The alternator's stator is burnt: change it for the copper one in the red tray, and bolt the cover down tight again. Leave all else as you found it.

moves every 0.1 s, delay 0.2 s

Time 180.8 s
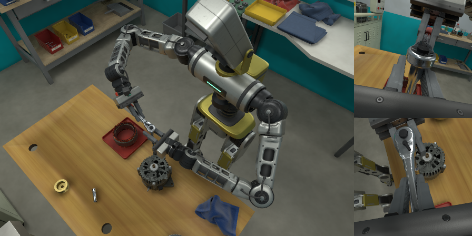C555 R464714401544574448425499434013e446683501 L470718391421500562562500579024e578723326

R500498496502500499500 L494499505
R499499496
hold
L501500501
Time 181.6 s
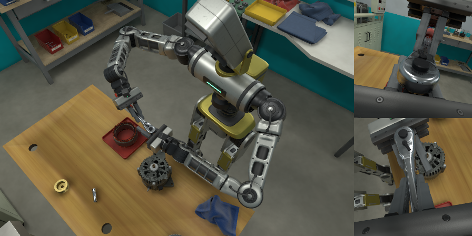C555 R464714400544574450425501434013e445684499 L463718396420500560560500580023e566715323

R493500490499505500500 L515499498
R493500492499504500500 L525500491e536524506
R492500493 L530502485e546532511
R493500495498505501500 L529504483e543523510
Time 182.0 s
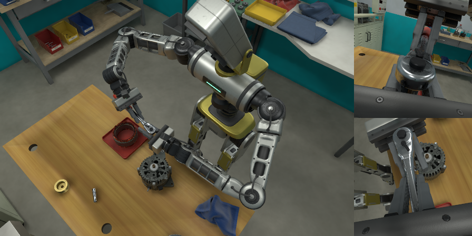C555 R463714399545575451425501433013e444683497 L465717395420500560560500580024e568713321

R498500504498499501500 L517503486
R504501512499493501500 L501501492
R506501511500492500500 L485500502
R505500507 L476500511
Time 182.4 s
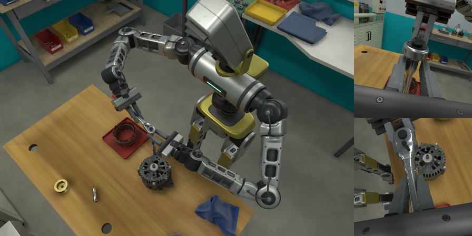C555 R463714400547574452428500430013e444684497 L474718388420500561561500580023e583723325

R505499504502492500500 L470500514
R504499501 L471500515
R498499493502498500500 L484499513
R492499486502503499500 L500498508
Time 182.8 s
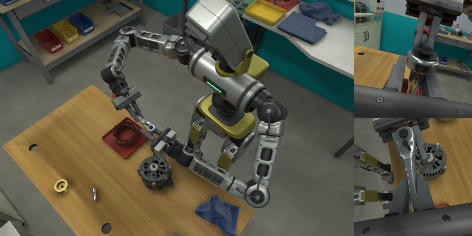C555 R463714401548574452430498428013e445683498 L466718394421500561561500579024e574722326

R491499486 L515499497e508487489
R493499490 L525500490e533518502
R494500493498505501500 L531503486e544527508
R493500496498504501500 L529503484e542521509
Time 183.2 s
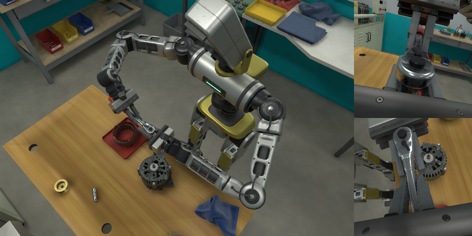C555 R462714398550575456433502426013e442685493 L464717395420500560560500580024e568713321

R499500504499499500500 L516502487
R505500511499493500500 L501500491
R507500511500492501500 L486499502
R505500507501493500500 L476499511
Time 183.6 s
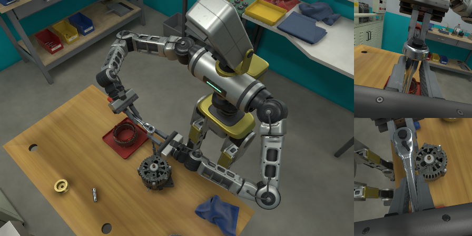C555 R462714398552574457436500423013e442685492 L474717388420500561561499580023e583722324

R505500504502492499500 L471500513
R504499501 L472501514
R498499493502498499500 L484499512
R492499486502503499500 L500499507
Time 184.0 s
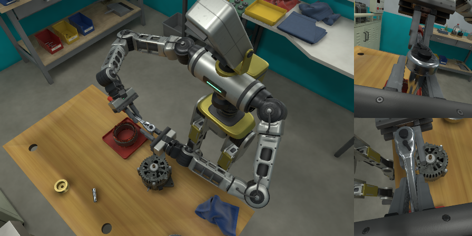C555 R462714399552574457438499422013e443685493 L465717394421500561561500579024e574721325

R491499487 L516499498
R492499491499503501500 L526500491
L531502486e544527507
R494499495499504501500 L529502486
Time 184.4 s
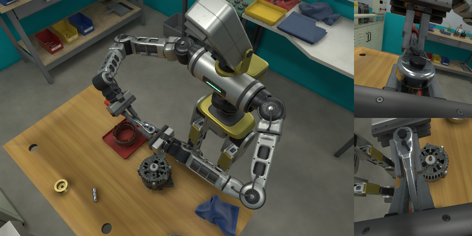C555 R461714396555574462441502419013e441686488 L464717395420500560560500580024e568713321

R500499503499498501500 L515501489
R507499510498493501500 L500500493
R507499510499493500500 L485500502
R506499506501493499500 L476500510
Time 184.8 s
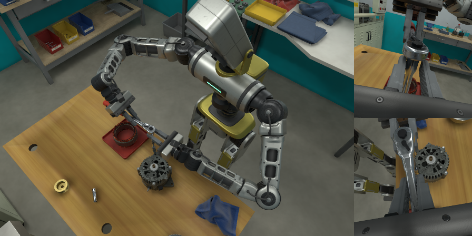C555 R461714397556574463445500417013e440686487 L474717388420500560560499580023e583722324

R505500503501492499500 L471501513
R504500501 L473501513
R498499494501498499500 L485500511
R491499487501503499500 L500499507e485471486
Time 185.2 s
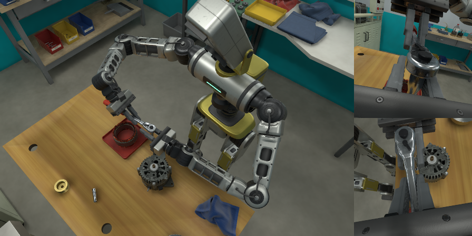C555 R461714397556574463447499415013e441686488 L465717394421500561561500579024e573721325

R490499487 L515499498
R492499491 L525500491
R493499493499505502500 L531501487
R494499495499504501500 L529502487
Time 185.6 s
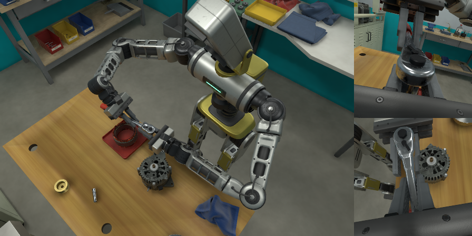C555 R459714394559574467450502414013e439687483 L466717394420500560560500580024e568713321

R501499503499498501500e500495502 L516500489
R507499510498493501500 L500499493
R508499510499493500500 L485499502
R506499506501493499500 L476500510
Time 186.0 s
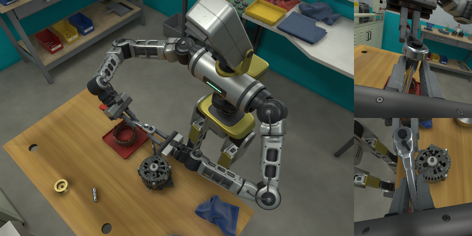C555 R460714395559575469454500411013e439687481 L474717388420500560560499580023e583721324

R505500503501492499500 L471501513
R504500502 L472502512
R501499499502495499500 L483501508
R499499495501497499500 L495500503
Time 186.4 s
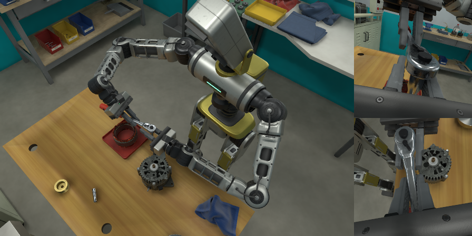C555 R460714396559575469455499411013e439686483 L467717393421500562562500579024e573720325

R498499495
L501499502
hold
R500499500500501500500
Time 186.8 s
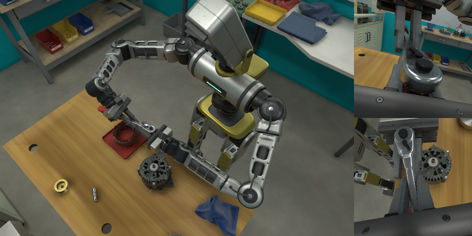C555 R459714394561574472458500409013e439687479 L463717396420500560560500580023e566714322

hold
hold
R500494500500501500500 L500495499
R500489499500504500500 L499490497
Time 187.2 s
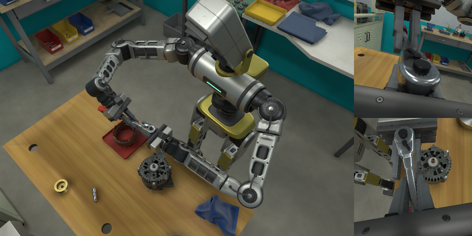C555 R459714394561574472457500410013e439687479 L463717396420500560560500580023e566714322

R500489497500509500500 L497491493
R500493496500513500500 L496495489
R499496494500516500500 L497498484
R499498494500517500500 L498499481
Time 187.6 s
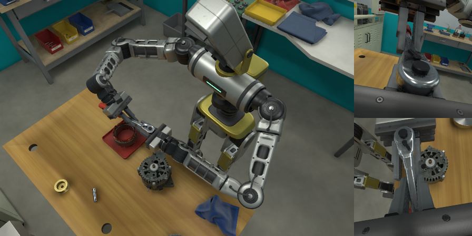C555 R459711393557575466449500414013e439686481 L462714394420500560560500580023e566711321

R499499495500517499500 L498500481
R499498495499517499500 L498500482
R498498495500518500500 L497500483
R498498495500518500500 L496500483
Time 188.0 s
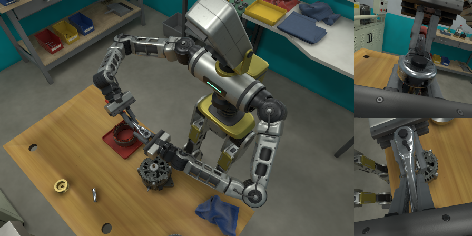C555 R459710391547575453428501430013e440685486 L461713386420500561561500580023e571721326

R498499495500517500500 L495500484
R498499495500517500500 L495500485
R498498495500518500500 L495500486
R498498496500518500500 L495500486
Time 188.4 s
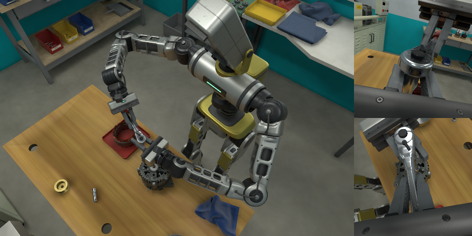C555 R458710388534575443414500449013e442684491 L459713380420500561561500580023e572724328

R497499496500518500500 L494500488
R498499496500517500500 L494500489
R498499497500515499500 L496501491
R499500497499513499500 L498502492
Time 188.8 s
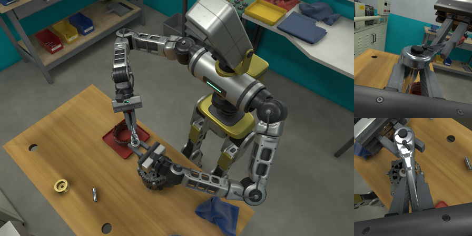C555 R457710386517575436403500474013e442683492 L457714373420500560560500580023e571724329

R499504499499508500500 L501506493
R500506499500503500500 L504508495
R499505500500501500500
hold
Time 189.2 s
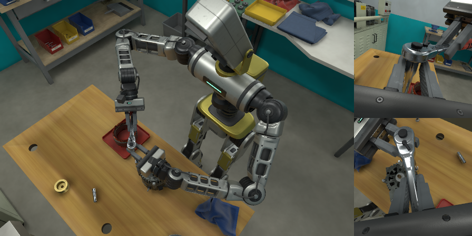C555 R457711385505575434400500492013e442683492 L456715370420500561561500580023e571725329

hold
hold
R499500501 L500501500
R498501502 L499502500
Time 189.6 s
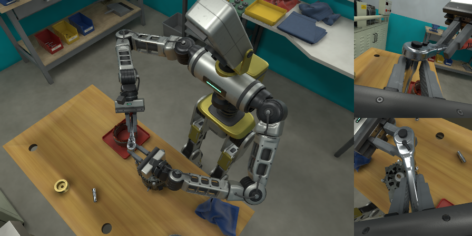C555 R457713385505575434400500492013e442683492 L456716369420500560560500580023e572726330

R498502502 L499503500
hold
R501501501 L500502500
R501501501 L500502501
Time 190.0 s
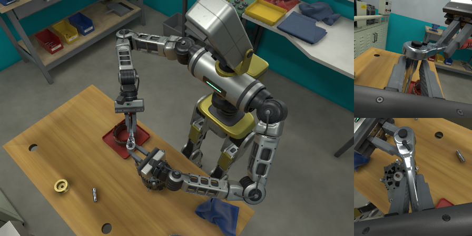C555 R456714386505575434400500493013e442683492 L456717369420500560560500580023e571726330

hold
R500500501
hold
hold
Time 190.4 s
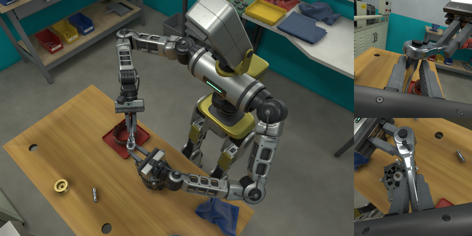C555 R456714386504575433400500493013e442683493 L456718369420500560560500580023e571727331

R502500500 L501500500
R503500499e499497496 L502500499
R504500498e498496497 L503500498
R504500499 L503500499
R501501501 L500500501
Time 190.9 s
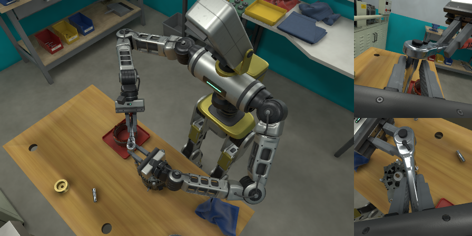C555 R456714386504574433400499493013e442683493 L456718369420500560560500580023e572727331

R497500503 L496500503
R496500504 L495500504
R496499503
R498499500 L499500499
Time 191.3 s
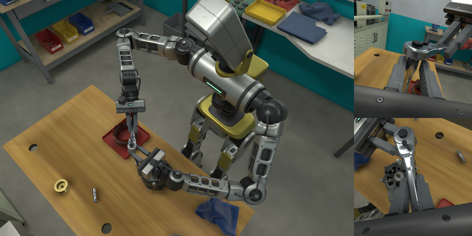C555 R457714386504574433400499493013e442682493 L457718369420500560560500580023e572727330

R500499497 L501500496
R501499496 L501500495
R500499497 L501500496
R500500500 L501500500
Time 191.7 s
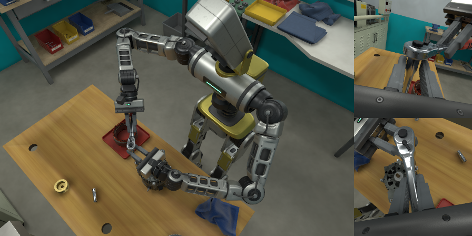C555 R456714386505574433400500493013e442683493 L456718369420500560560500580023e571727331

R500500502 L501500503
R500500503
hold
hold
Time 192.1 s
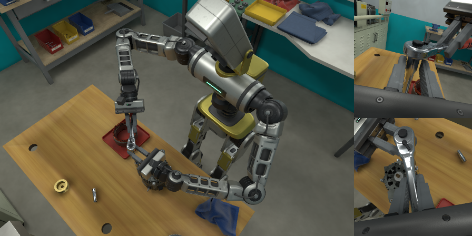C555 R456714386505575434400500493013e442683493 L456718369420500560560500580023e571727330

hold
R501500500
R500500499
R496500499501493500500
R491500499501486500500 L500501499
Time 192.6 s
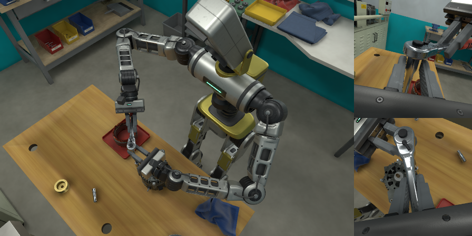C555 R457714386505574433400500493013e442683493 L456718369420500560560500580023e571727330

R490500498501484500500
R490500497501484501500
R491500497500483501500
R490502496500484501500
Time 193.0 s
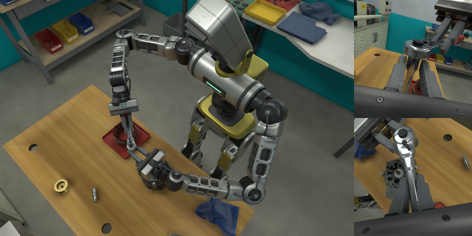C555 R454714385516575435403500476013e442683492 L456718369420500560560500580023e571727331

R491501495501484501500
R491501494501484501500
R491501494500483501500 L500500499
R492501494500483501500
